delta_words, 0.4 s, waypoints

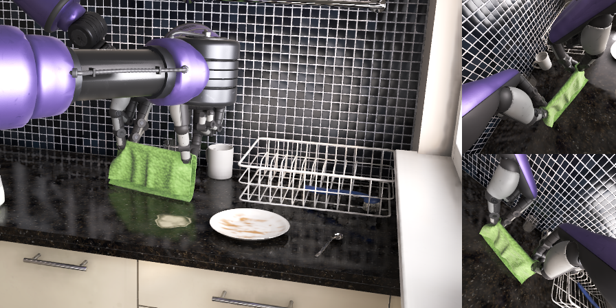R -104 485 1701, 0 100 0, 18 0 98, 0, tips 26 67 218, 42 91 220, 10 90 220, -18 75 98, -39 73 89. L -286 484 1795, -8 98 -20, -71 -19 -68, 0, tips 25 -65 218, 42 -88 220, 11 -90 219, -17 -75 98, -39 -73 89. Camera 614, 1 27 96, 100 -4 0

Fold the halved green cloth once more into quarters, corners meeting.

R left 16 up 33 near 37 tipaway 0t503524491i496488495m500488494r500501499l501499500 L left 21 up 30 near 37 tipaway 7 tipright 3t503474492i496512496m499511494r500500500l501501500
